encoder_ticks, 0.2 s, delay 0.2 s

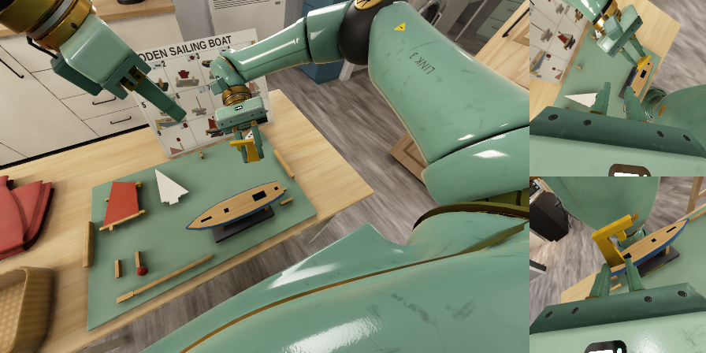R joints 111 19 -124 73 -70 132 16, 413 -120 168, -87 13 -47, 26 94 -22, 26. L joints 92 14 -48 105 140 -137 64, 448 -4 313, 6 -39 -92, -97 -26 5, 26. Torso joints 249. Base. Camera 167 -30 489, 48 -24 -84, -44 -90 0
3316,2265,640,2880,1248,3549,2228,26,3100,2207,1500,3247,3638,493,2776,26,249,0,0,2048

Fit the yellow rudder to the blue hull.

3309,2270,624,2877,1234,3558,2215,0,2980,2055,1518,3203,3572,484,2509,26,249,0,0,2048
